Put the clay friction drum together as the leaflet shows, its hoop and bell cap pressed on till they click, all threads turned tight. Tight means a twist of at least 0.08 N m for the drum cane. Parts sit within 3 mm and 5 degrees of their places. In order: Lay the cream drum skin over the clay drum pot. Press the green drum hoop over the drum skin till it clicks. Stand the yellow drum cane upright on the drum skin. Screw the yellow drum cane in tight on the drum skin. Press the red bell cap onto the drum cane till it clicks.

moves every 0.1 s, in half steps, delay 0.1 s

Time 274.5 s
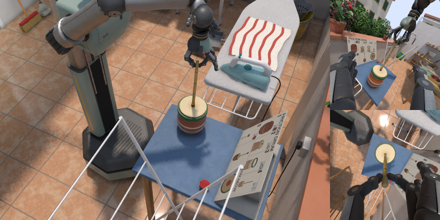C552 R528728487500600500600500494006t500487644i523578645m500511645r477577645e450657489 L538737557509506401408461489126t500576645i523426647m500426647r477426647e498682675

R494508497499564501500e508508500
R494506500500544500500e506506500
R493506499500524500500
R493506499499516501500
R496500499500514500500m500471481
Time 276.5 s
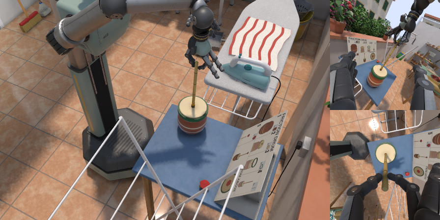C552 R528729486499600500584501446014t500483644i523602630m500515646r477602630e451659488 L539737557509506401408461489126t500576645i523426647m500426647r477426647e497681675

R494492500500494500500m500504500
R496490499500488500500m500501500
R496490499501466499500m500499500
R496492502501438499500
R496496499501414499500
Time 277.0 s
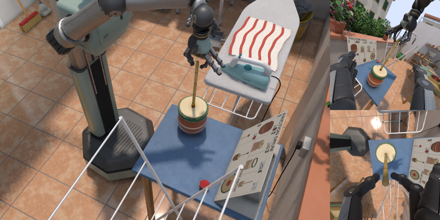C552 R528726486500600500596500472024t500479645i523602630m500520646r477601631e450656490 L539737557509506401408461489126t500576645i523426647m500426647r477426647e497681675

R496498499503400500500r500502498
R494498497503390500500
R494498500501390499500e483478517
R494500500501398499500
R494500500501404499500
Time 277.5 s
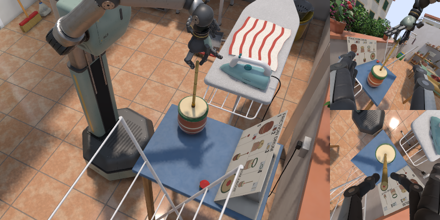C552 R528726486500600500582500557023t500479645i523602630m500520646r477601631e446652493 L539737557509506401408461489126t500576645i523426647m500426647r477426647e497682675

R497498500503420500500e504502504
R499498499500440500500
R499500499500466500500
R496500499500488500500
hold
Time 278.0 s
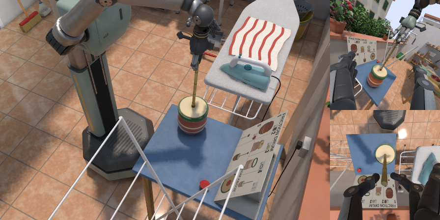C552 R528726486499600500539500592023t500479645i523602630m500520646r477601631e444650494 L539737557509506401408461489126t500576645i523426647m500426647r477426647e498682675

hold
hold
R499498499r500502498
R500498497t500504500m500496500
R500498497
Rt500504500m500495500
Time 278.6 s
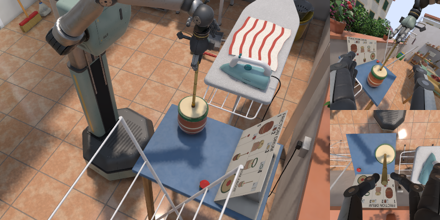C552 R528726486499600500539500592021t500480645i523602630m500518646r477601631e445651494 L539737557509506401408461489126t500576645i523426647m500426647r477426647e498682675

R496500499500502500500t500504500m500495500
Rt500504500m500495500
Rt500504500m500495500
Rt500502500m500495500
Rt500509497i500499501m500486494r500501499
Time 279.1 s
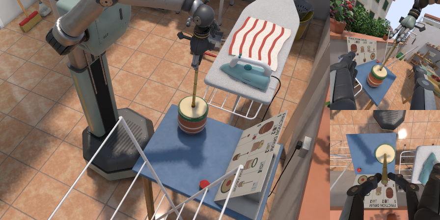C552 R528726486499600500540500592011t500484645i523602630m500513647r477600631e445651494 L538737557509506401408461489126t500576645i523426647m500426647r477426647e498681675

R497498500501502499500t500519491i500496503m500472484r500498502
Rt500527485i500493506m500462474r500495504
R496498499i500493505r500493505
Rt500527485i500494505m500462475r500493505
Rt500526486i500494505r500493505
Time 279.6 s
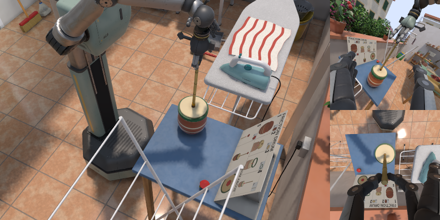C552 R529727486500600501541500591007t500486644i523595635m500511646r477594636e445651494 L539737557509506401408461489126t500576645i523426647m500426647r477426647e498682675

Ri500493504r500493504
Ri500495504r500493504
R494496500i500495503r500494503
Ri500494503r500494503
Ri500496502r500494503
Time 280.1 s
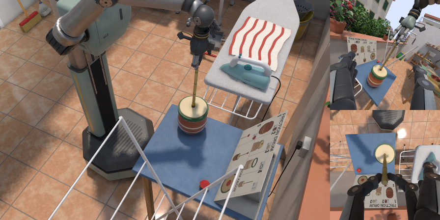C552 R528727486500600501541500591007t500486644i523588640m500511646r477585642e445651494 L539737557509506401408461489126t500576645i523426647m500426647r477426647e497681675

Ri500496502r500494503
Ri500496502
hold
hold
R496498499i500497501
R496502499500502500500
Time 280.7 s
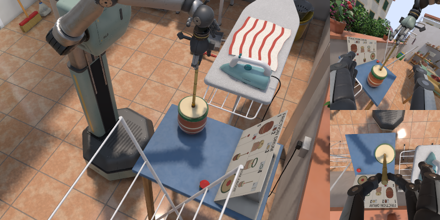C552 R528726486500600501541500591007t500486644i523581644m500511646r477578645e444651494 L539737557509506401408461489126t500576645i523426647m500426647r477426647e497681675

R494504500
R494504500499504501500
R496504499499508501500
R497504500500510500500
R497504500500510500500
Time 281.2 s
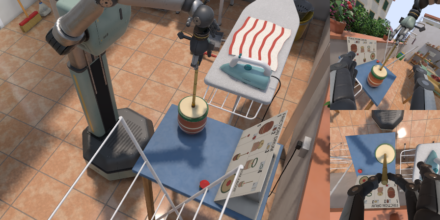C552 R528727486500600500545500589007t500487644i523578645m500511646r477578645e445651494 L538737557509506401408461489126t500576645i523426647m500426647r477426647e498682675

R494504500500512500500
R494504500500512500500
R494504500500510500500
R497498500500498500500
hold
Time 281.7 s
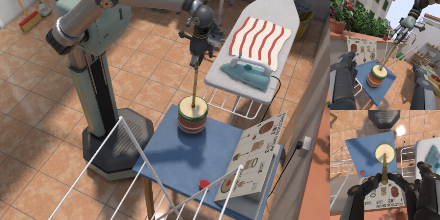C552 R528727486500600501552499585006t500487644i523578645m500511646r477578645e445651493 L538737557509506401408461489126t500576645i523426647m500426647r477426647e498682675

hold
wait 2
R496502499t500522489i500498501m500467480r500498501
R496506499500502500500t500516493i500495502m500475487r500496502
R494506500500504500500t500513495i500496502m500479490r500496501
R494508500500504500500t500516493i500499500m500475487r500499500
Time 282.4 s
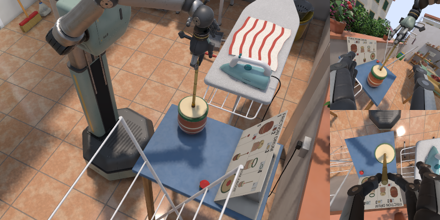C552 R528727486500600501551499586007t500486644i523576646m500511646r477576646e445651493 L538737557509506401408461489126t500576645i523426647m500426647r477426647e497681675

R497510500500508500500t500519491i500502499m500471484r500501499
R497508500500514500500t500522489m500467481
R494508500499518501500t500524487m500464477r500502499
R494508500499518501500t500527485m500461474
R497508500500514500500
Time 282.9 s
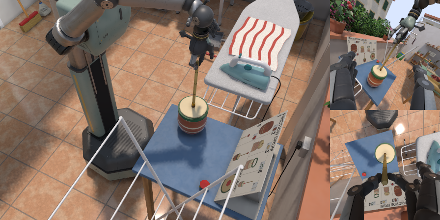C552 R528727486500600500560500580006t500487644i523577645m500511646r477576645e445652492 L538737557509506401408461489126t500576645i523426647m500426647r477426647e498682675

R497498500500494500500i500501500
Rt500526486
hold
hold
hold
Rt500515493m500476488
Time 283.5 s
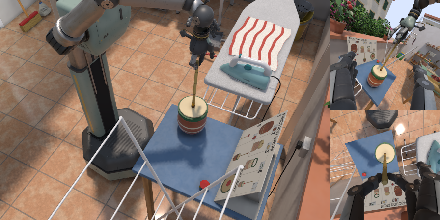C552 R528727486500600500559500580006t500487644i523578645m500511646r477577645e445652493 L538737557509506401408461489126t500576645i523426647m500426647r477426647e498682675

Rt500501499m500497499
R496500499500502500500t500499500m500501500
hold
Rt500500499
R497496500t500499500m500500499
R497480500t500496500i500502499m500504500r500502499
R496458499500498500500t500490501i500513493m500510500r500512494
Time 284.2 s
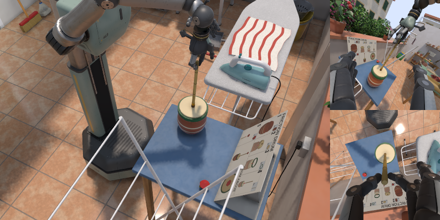C552 R529726486500600500560500580012t500484644i523578645m500513646r477577645e445651493 L539737557509506401408461489126t500576645i523426647m500426647r477426647e497682675

R491438497499496499500t500486500i500516490m500513500r500514493
R486432492499492499500t500486500i500517490m500513500r500517490
R471444481494474497500t500487500i500513491m500512500r500513491
R458470469487454496500t500488500i500510493m500512500r500511492
R448504456482438496500r500508494e450466483
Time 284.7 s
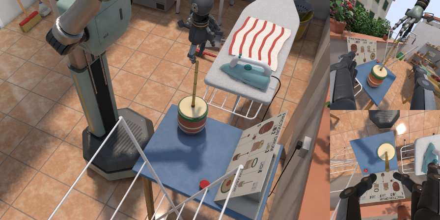C552 R526713484502600498552501586041t500470644i523597634m500528646r477594636e441647498 L539737557509506401408461489126t500576645i523426647m500426647r477426647e497681675

R446530446480428498500t500495500i500504496r500505496e452478460
R452552440477424501500i500502498e465492444
R462568436475424504500e477506434
R471582434472424506500r500502498e492520427
R478586435472428509500e504532424
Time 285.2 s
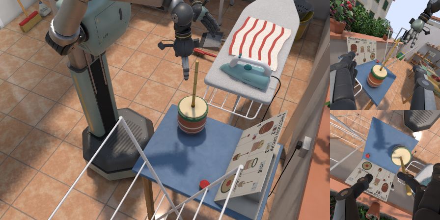C552 R513725467510597478482523596056t500462645i523602629m500536646r477600631e428643481 L538737557509506401408461489126t500576645i523426647m500426647r477426647e498682675

R487590435471430511500e513546422
R496590438472434512500e522558424
R501592441472440512500e529572426
R507592440471444514500e532582428
R513594440472446515500e535584442
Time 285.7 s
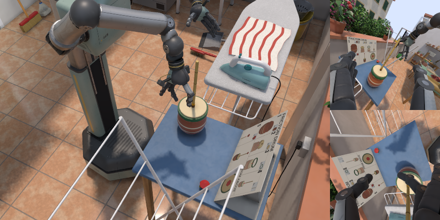C552 R512747451517591463432538562057t500462645i523602629m500536646r477601631e432655464 L538737557509506401408461489126t500576645i523426647m500426647r477426647e497682675

R517594442474450516500e536580457
R521592443474454516500e536590459
R525594444474454516500e534596464
R528594444474458516500e533600471
R530592445474460516500e531602477
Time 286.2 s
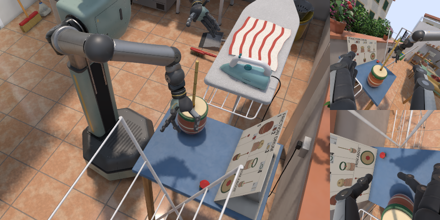C552 R519777432523583449406532509057t500462645i523602629m500536646r477601631e442684449 L539737557510506401408461489126t500576645i523426647m500426647r477426647e497681675

R534592447475462518500e529602486
R535592448475466518500e527604495
R537592450476468516500e523602502
R538592451476470516500e524602512
R536584454479474513500e522590521
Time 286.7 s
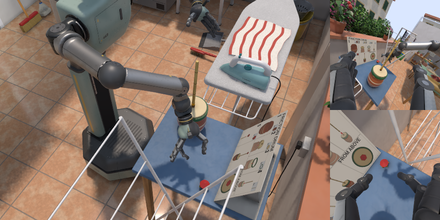C552 R528800419526575440404514475057t500462645i523602629m500536646r477601631e448707447 L539737557510506401408461489126t500576645i523426647m500426647r477426647e497681675

R530576460482478510500e520580525
R523558470487488505500e513562521
R514544480493494499500e512550519
R508520488e507528513
hold
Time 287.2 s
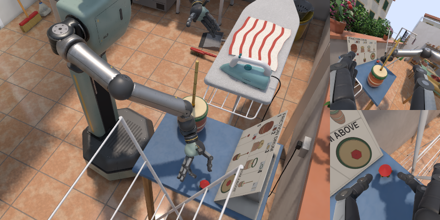C552 R535819409529569434409500459057t500462645i523602629m500536646r477601631e452726452 L539737557509506401408461489126t500576645i523426647m500426647r477426647e497681675

R499496499499500499500
hold
hold
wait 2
R499498501
R499500501
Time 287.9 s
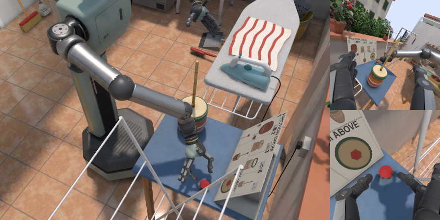C552 R536820408530568433409500459057t500462645i523602629m500536646r477601631e452727453 L539737557509506401408461489126t500576645i523426647m500426647r477426647e497681675

hold
hold
hold
R501522482
R506544467
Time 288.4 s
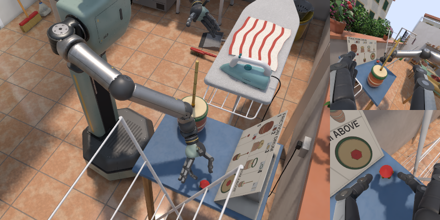C552 R536820408530568433409500459057t500462645i523602629m500536646r477601631e452727453 L538737557509506401408461489126t500576645i523426647m500426647r477426647e497681675

R506550467e504562525
R504540476
R498524487
R499506499501500499500
hold
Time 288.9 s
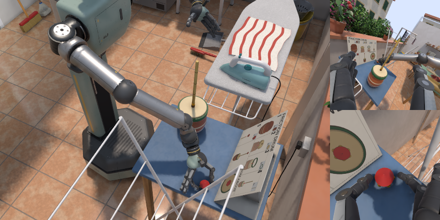C552 R538831401530568433409500459057t500462645i523602629m500536646r477601631e454739459 L539737557509506401408461489126t500576645i523426647m500426647r477426647e497681675

R496498499500500500500
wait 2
Rt500502500m500499500r500502498
Rt500505500m500495500
hold
Rt500505500
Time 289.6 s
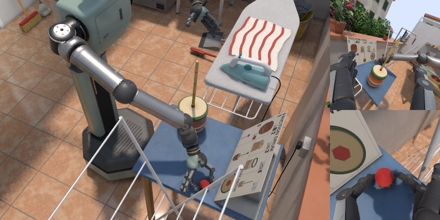C552 R538831401530568433409500459052t500464645i523602629m500534646r477600631e454739459 L539737557509506401408461489126t500576645i523426647m500426647r477426647e497681675

Rt500504500m500496500
Rt500504500m500496500
Rt500504500m500496500
Rt500504500m500496500
Rt500501500m500496500
Rt500505499i500499501m500492498r500501499
Rt500511497i500494505m500483495r500499501
Rt500516495m500476492r500495504
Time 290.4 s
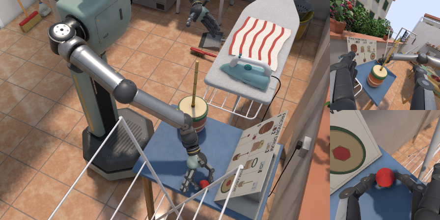C552 R538831401530568433409500459041t500469645i523602629m500528646r477600631e454739459 L539737557509506401408461489126t500576645i523426647m500426647r477426647e497681675

Ri500494505m500478493r500493505
Rt500517496i500494505m500477493r500493505
R496494502i500493505r500493505
R496478504i500493505r500493504
R495458509500498500500i500494504m500476492r500493504
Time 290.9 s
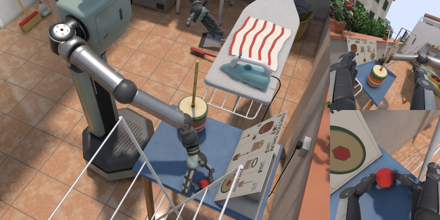C552 R538831401530568433409500459038t500471644i523594637m500527646r477592638e454739459 L539737557509506401408461489126t500576645i523426647m500426647r477426647e497681675

R491442524500492503500i500494504r500494503
R484430540502484507500i500495503r500493503
R480416553502476510500
R476406560505470510500r500494503
R473404563505468510500i500498501
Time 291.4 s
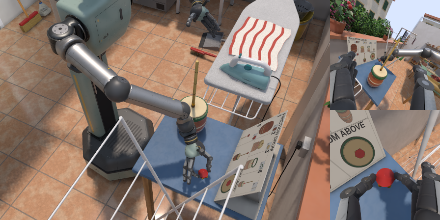C552 R535812412536570439416496446038t500471645i523585642m500527646r477581643e445717445 L539737557509506401408461489126t500576645i523426647m500426647r477426647e497681675

R473406563505466510500
R473404566504464507500
R472402564504464507500i500498501
R472404564503466506500
R472404564504466504500
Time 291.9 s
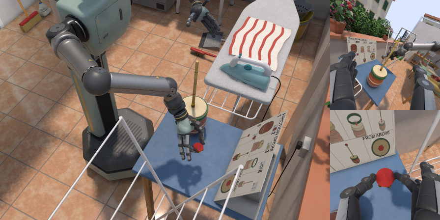C552 R529789428547575453435493424038t500471645i523583643m500527646r477578645e434700438 L539737557509506401408461489126t500576645i523426647m500426647r477426647e498681675

R472404564503466503500
R472402562503466503500
R472404562501466501500
R472404562501466499500
R472406562501466499500e448462497
